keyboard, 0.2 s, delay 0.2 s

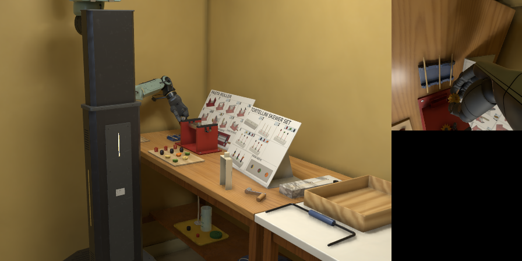R -80 578 2669, 23 47 -85, 53 67 51, 19, tips 19 38 148, 32 76 150, 8 76 149, -13 51 67. Base. Camera 1523, 0 23 97, 100 -1 0

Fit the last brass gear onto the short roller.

> d3 r2 s5 k10 q6 j1 x15
